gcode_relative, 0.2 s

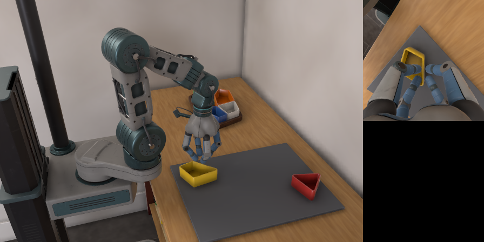R 396 -36 86, -5 -4 -100, 100 0 -5, 21, tips 0 -20 157, 20 0 157, 0 20 157, -20 0 157. Base. Camera 108 -991 834, 19 83 -52, 97 -25 -4

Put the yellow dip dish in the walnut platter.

G91 G1 X-0.2 Y-1.8 Z-0.2 A0.0 B0.0 C0.0 S20.9
